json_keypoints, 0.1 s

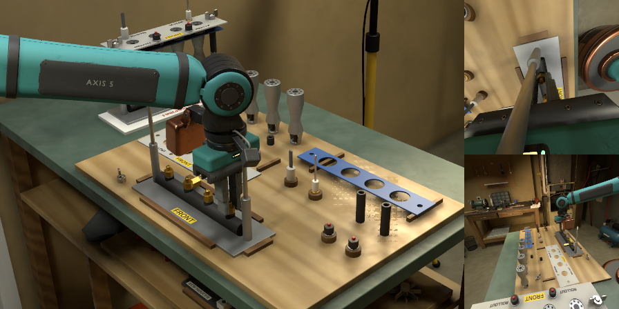R 658 -131 921, 0 0 -100, -97 -25 0, 16. Camera 218 -1101 1608, 37 79 -48, 89 -44 -5
{"arm": {"points": [658.2, -131.0, 1041.1, 675.2, -126.3, 921.0, 640.8, -135.1, 921.1]}}

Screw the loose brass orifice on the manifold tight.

{"arm": {"points": [658.6, -130.8, 1040.9, 673.1, -131.9, 920.9, 643.7, -128.8, 921.0]}}
